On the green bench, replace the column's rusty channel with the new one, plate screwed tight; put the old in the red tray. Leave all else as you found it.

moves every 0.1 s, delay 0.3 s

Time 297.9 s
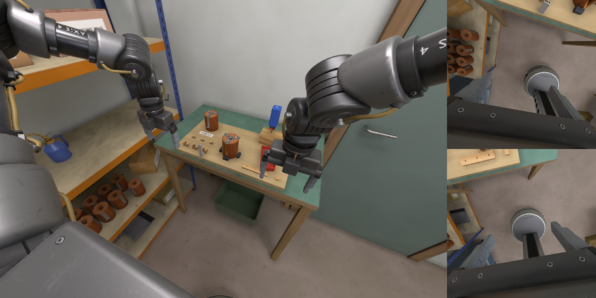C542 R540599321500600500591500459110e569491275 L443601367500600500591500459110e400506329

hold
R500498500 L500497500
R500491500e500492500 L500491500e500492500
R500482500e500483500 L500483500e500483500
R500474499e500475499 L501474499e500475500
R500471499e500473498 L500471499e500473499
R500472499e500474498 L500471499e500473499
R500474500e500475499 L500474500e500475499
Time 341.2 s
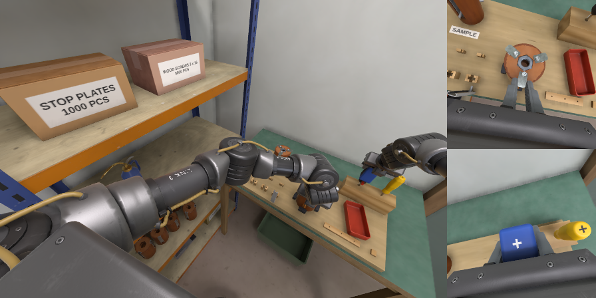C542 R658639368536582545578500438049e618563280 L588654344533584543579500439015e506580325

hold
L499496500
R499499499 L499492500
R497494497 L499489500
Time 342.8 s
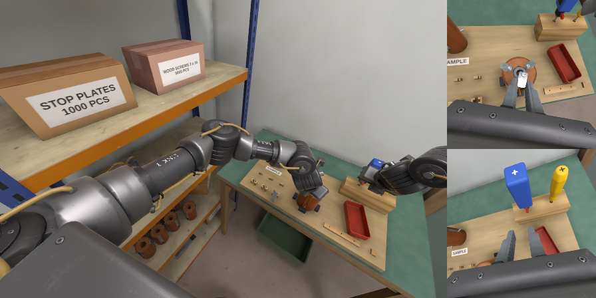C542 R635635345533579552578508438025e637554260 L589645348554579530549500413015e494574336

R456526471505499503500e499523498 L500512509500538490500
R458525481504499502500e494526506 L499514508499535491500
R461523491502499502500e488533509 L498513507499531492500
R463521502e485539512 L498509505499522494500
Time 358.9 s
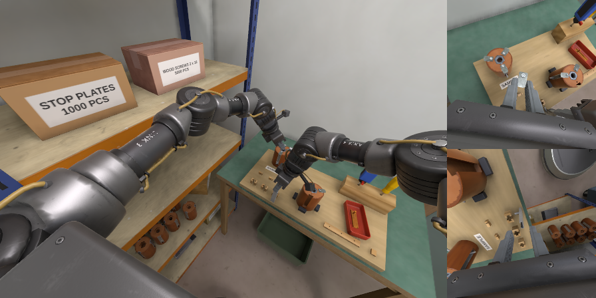C542 R556653355487598512431500428032e589555296 L565628394555582512522500402015e478557347

R499498498
hold
hold
R499500499
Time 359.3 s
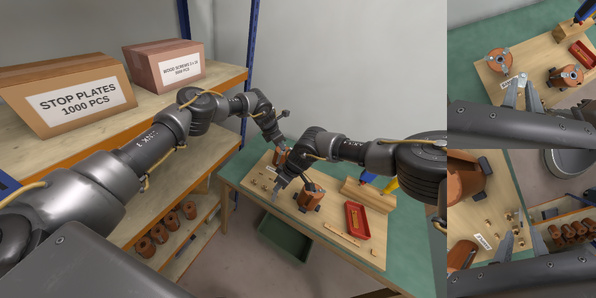C542 R556653354488598512431500428032e589555296 L565628394555582512522499402015e479557347

hold
R500501499
R500505500
R500510500
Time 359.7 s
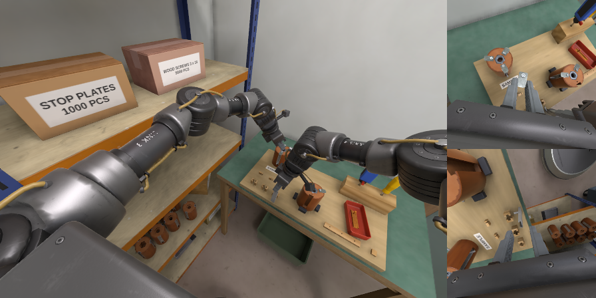C542 R556652354488598512431500428032e589554296 L565628394555582512522499402015e479557347

R500515500
R500517500
R500517500
R500514500500500500468
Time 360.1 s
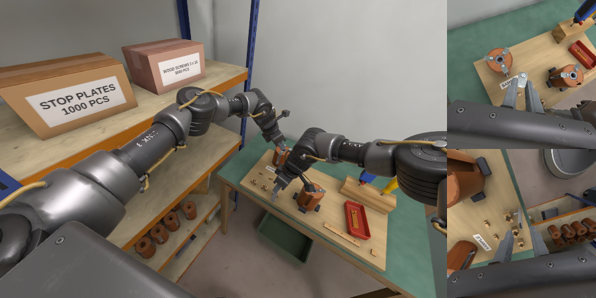C542 R556654354487598512431500428032e589556296 L565628394555582512522500403015e479557347

R501508500
R500504499
hold
R500500499
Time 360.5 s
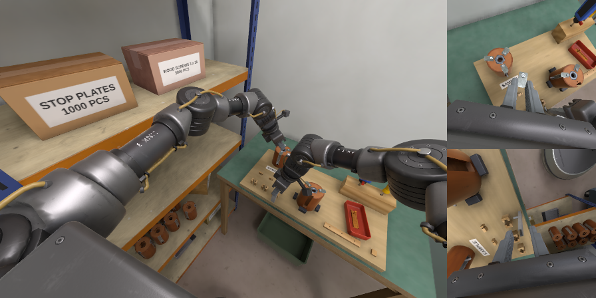C542 R556660354488598512431500428032e588560297 L565628394555582512522499402015e479557347

hold
R500499500
R500494500
R500488500
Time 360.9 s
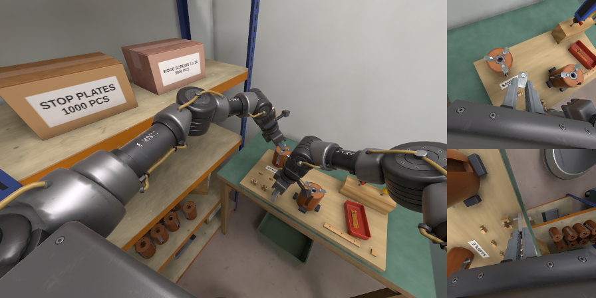C542 R556661354488598512431500428005e587561297 L565628394555582512522499402015e479557347

R500479500
R500474500
R500475500
R500482499
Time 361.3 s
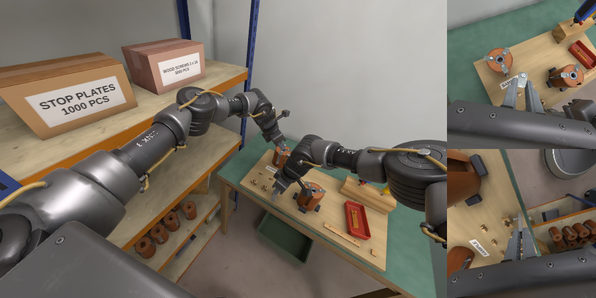C543 R556659354488598512431500428005e588559296 L565628394555582512522499402015e479557347

R502488499500505500500
R505492499500513500500
R511489499500526500500e511495496
R515486498500538500500e513493495
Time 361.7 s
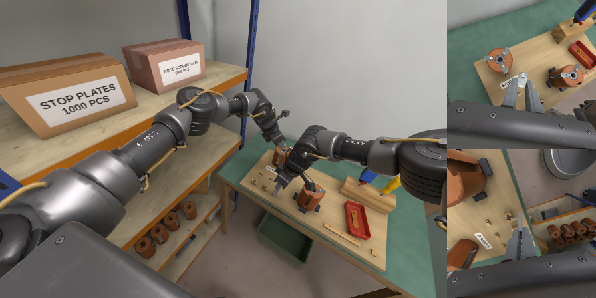C542 R556651354488598512431500428005e590553296 L565628394555582512522499402015e479557347

R519481497500547500500
R521481495500552500500
R522479495500554500500
R522480495499555500500
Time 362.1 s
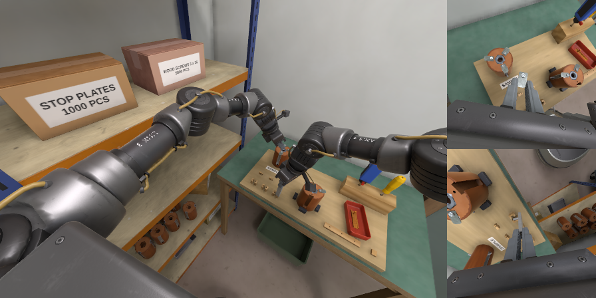C543 R560647354492598515412500452005e593551294 L565629394555582512522499403015e479557347

R521480495499554500500e498490500
R521481494500554500500e494481501
R521483494500554500500e491476501
R520486493500555500500e487480503
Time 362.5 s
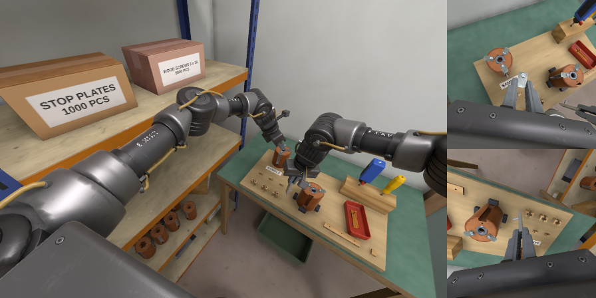C542 R568639352503598517402500519005e597549293 L565628394555582512522499402015e479557347

R520491493500555500500e488487503
R520494493500555500500e489495504
R520497493500554500500e490498504
R520498493499555500500e489500504
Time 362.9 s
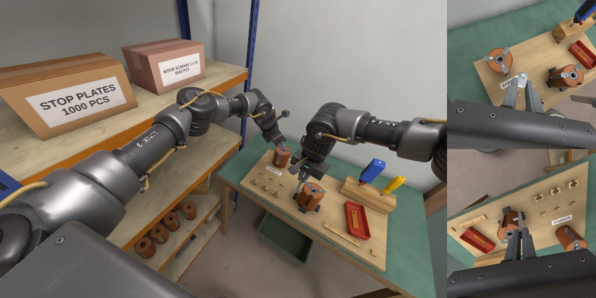C542 R576633350513599511438500579005e595542293 L565629394555582512522499402015e479557347

R519500493500552500500e492503504
R517502494500549500500e494505503
R513506495500540499500e497508502
R510508496500529499500
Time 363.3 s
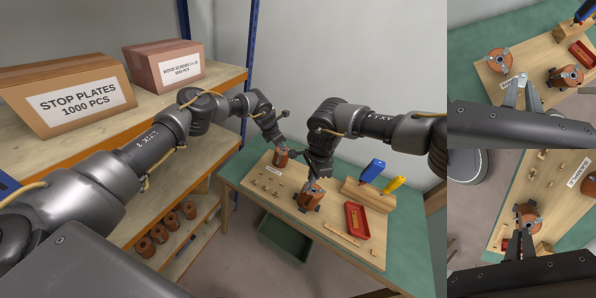C542 R583631347517599499505500600005e591541294 L565629394555582512522499403015e479557347

R505506497500516500500
hold
hold
hold
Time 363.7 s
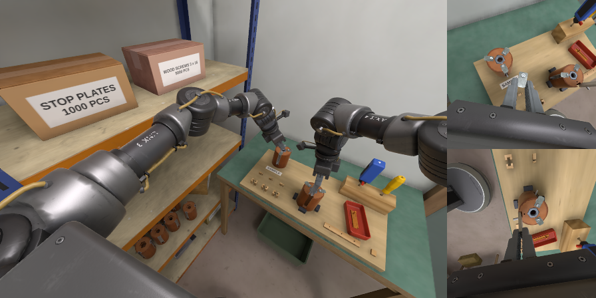C542 R589633345514598490556500583005e589544295 L565629394555582512522500403015e479557347

R499500500
hold
hold
R500500500500500499500
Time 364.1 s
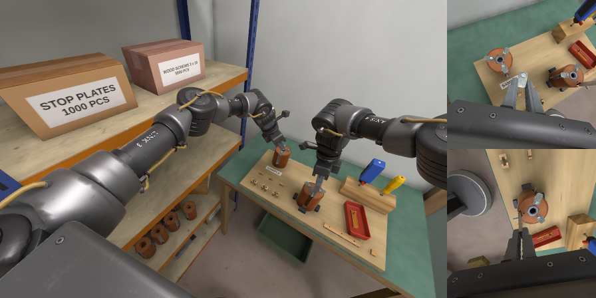C542 R589634345513599490561500579005e590545295 L565629394555582512522499402015e479557347

R500501500
R500502500501500499500
R500503500
R500504500
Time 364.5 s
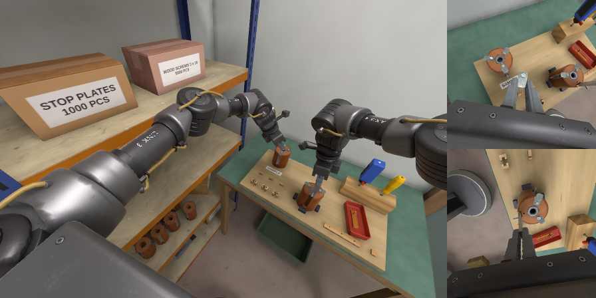C543 R589634345514599490561500579005e590545295 L565629394555582512522499402015e479557347

R500505500
R500505500
R500504500
hold
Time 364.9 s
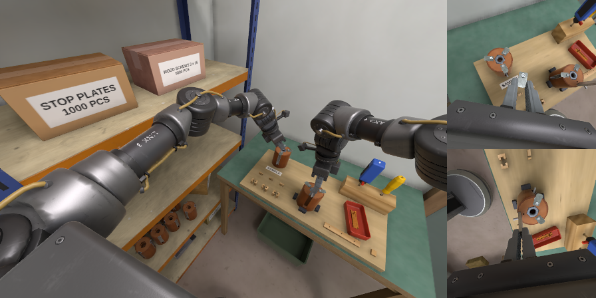C542 R589635345514598490561499579005e590545295 L565629394555582512522499402015e479557347

R500501500
hold
hold
hold
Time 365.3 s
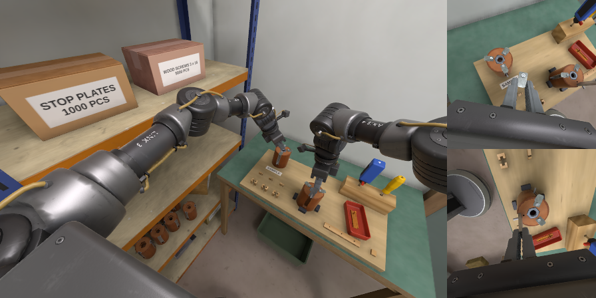C542 R589637345514598490561499579005e590547296 L565629394555582512522499402015e479557347

R500505500
R500510500
R500517500
R500520500
R500522500
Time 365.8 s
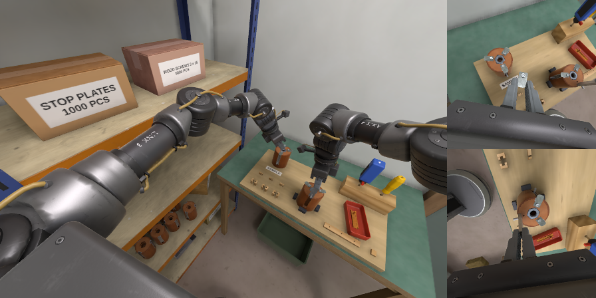C542 R589638345514598490561499579005e590547296 L565629394555582512522500402015e479557347

R500521500
R500521500
R500520500
R500518500
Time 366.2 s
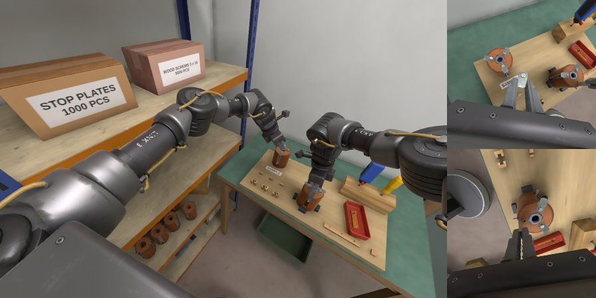C542 R589646345514598490561499579005e589552296 L565629394555582512522499403015e479557347

R500514500500500500517
R500508500
hold
hold
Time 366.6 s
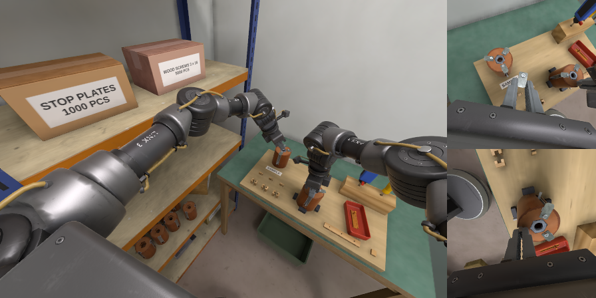C542 R589654345514598490561499579005e587559297 L565629394555582512522499402015e479557347

hold
hold
R500500500
R500494500
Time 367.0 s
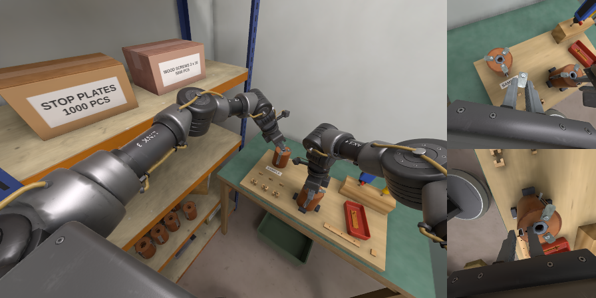C542 R589654346515598490561499579022e587560297 L566629394555582512522500402015e479557347

R501484500500500500540
R506469501502504499540
R513459502505510498540
R530459506512522496540e533469486
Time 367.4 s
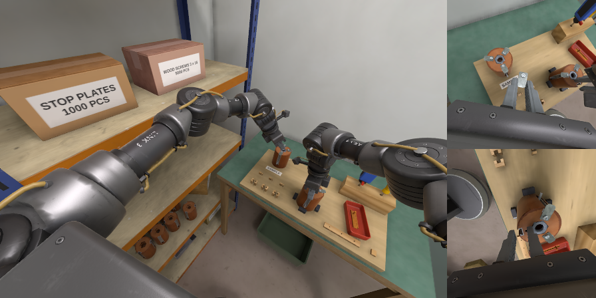C543 R589653345514598490561499579022e587559297 L565629394555582512522499402015e479557347

R546465509518533494527e542475480
R559470512523540495500e548482475
R563472513526543497500e549489472
R564474514528543499500e547493470
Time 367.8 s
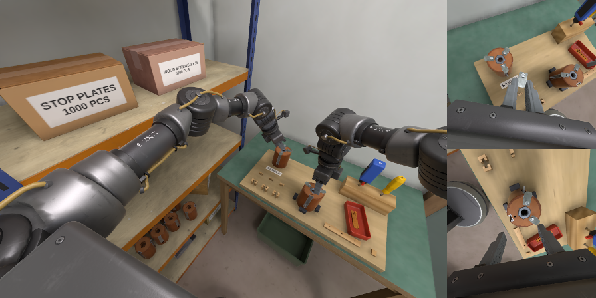C542 R599637348518598500578486561072e599547292 L566629394555582512522499402015e479557347

R562477514529543501500e542498471
R561482513529542504500
R560486512530541506500
R557491511528536507500
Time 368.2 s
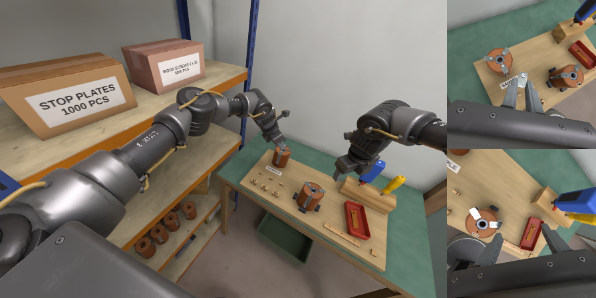C542 R620628352526595519596472510075e612544284 L565629394555582512522499402015e478557347

R550493510525531507500
R536496508519522506500
R523497505513514504500
R510498503507507502500
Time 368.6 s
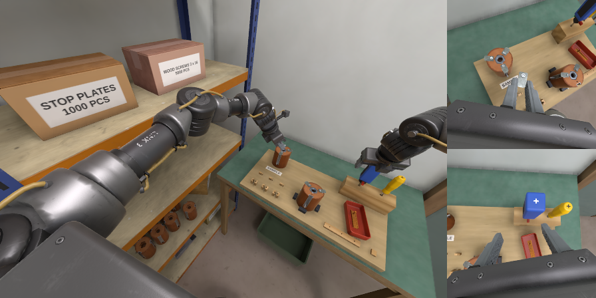C542 R642623357533586538587487453075e626547273 L565629394555582512522500403015e479557347

hold
hold
hold
hold
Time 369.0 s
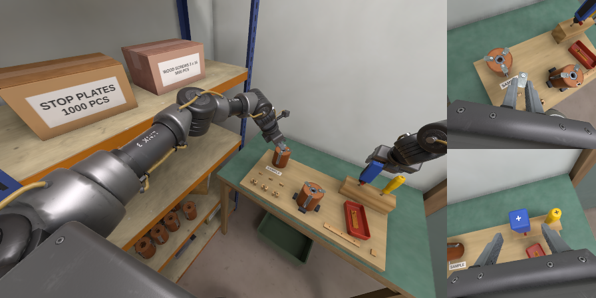C542 R651622359536582545578500437075e631551268 L565629394555582512522500402015e479557347

hold
R502505502
R505512506
R509522511500499500500
R512529516
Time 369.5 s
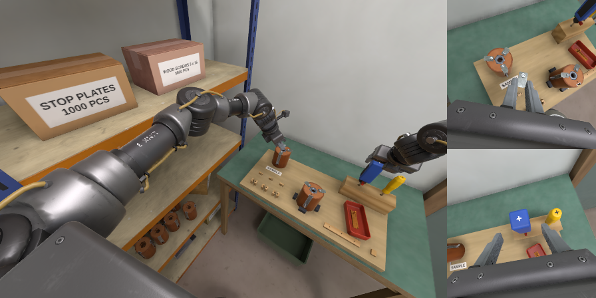C542 R651622359536582545578500437075e631551268 L565629394555582512522499402015e479557347

R514532518
R513531517
R510523513
R506516508500500500460
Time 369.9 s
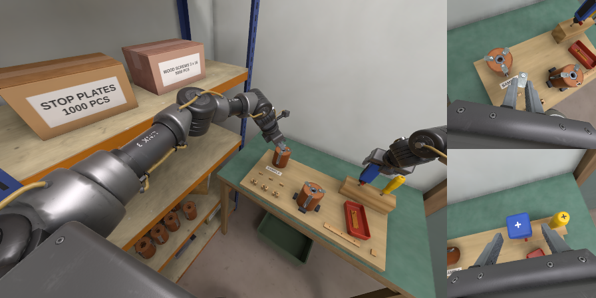C542 R655631363536582545578500438075e628556272 L565629394555582512522500403015e479557347

R503506504500500500460
R501503501500500500460
R500499500501500499460
R500500500500500499460
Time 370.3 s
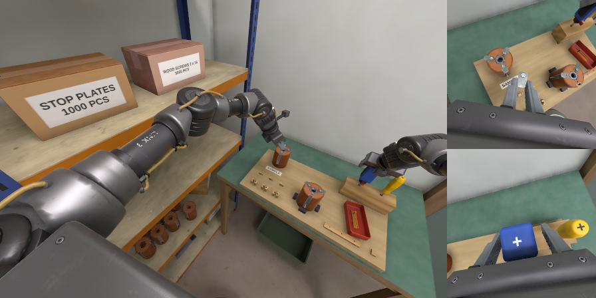C543 R658639368536582545578500438075e620564278 L565629394555582512522499403015e479557347

R500499500500500500460
R500498500500500500490
R500493500500500500490
R500485500500500500490e502487499 L500500499
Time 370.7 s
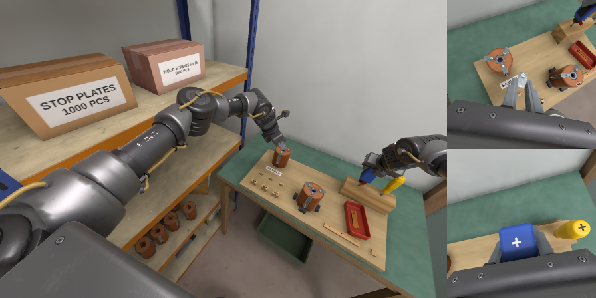C542 R658640368536582545578500438042e619565279 L565629394555582512522500402015e479557347

R500471500 L502500494501498500500
R499460499 L506501486501495500500
R499455499 L511503473500489500500e496497502
R499457499 L516506462500485500500
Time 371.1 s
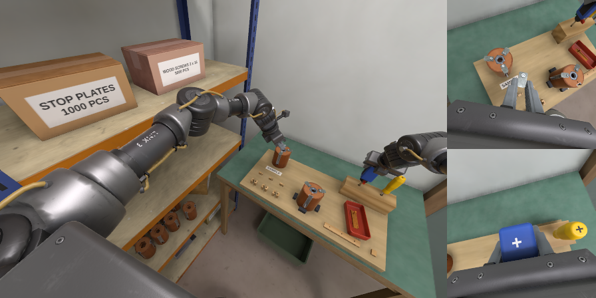C543 R658637368535582545578500438041e619563279 L565629394555582512522499403015e478557347

R500467499 L520507454500482500500
R499478498500499500500 L522507451500481501500
R494490495500494500500 L523508451499481501500
R488496490500487500500 L522508452500482501500
